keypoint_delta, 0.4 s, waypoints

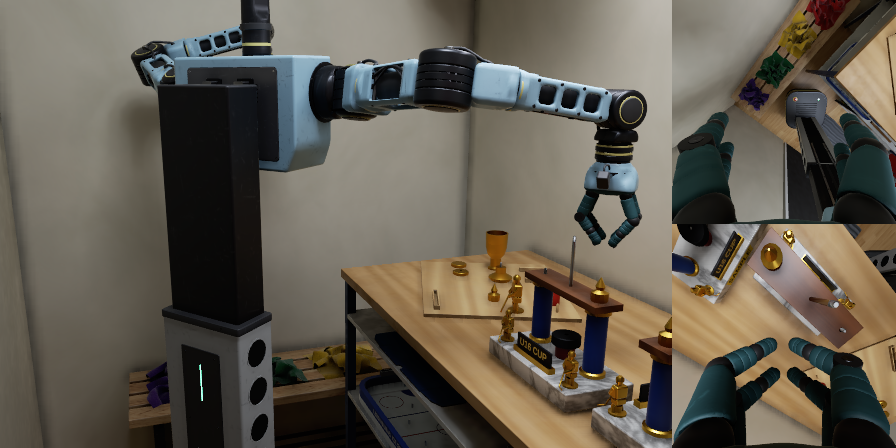R 471 286 1078, 0 100 0, -85 0 53, 11, tips 18 -14 129, 19 13 129, -19 11 129, -19 -12 129. L -201 114 1785, 0 100 0, 85 0 -53, 112, tips 19 66 131, 19 -66 131, -19 -66 131, -19 66 131. Base. Camera 534, 0 23 97, 100 1 0

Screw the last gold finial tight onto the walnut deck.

R481500583513500532487500470t500496502i500507503m500508502r500493503 L500500500500500500500501500 B500500500
